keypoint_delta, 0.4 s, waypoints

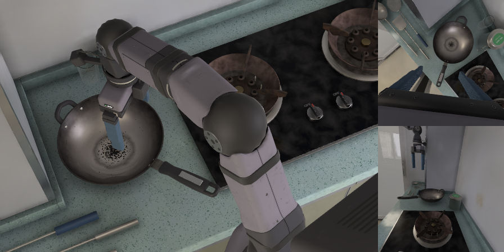R -143 1138 687, -1 100 1, 37 0 93, 118. Camera 2272, -2 86 51, 100 2 0

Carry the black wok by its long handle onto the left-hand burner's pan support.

R524581506483515587453463544
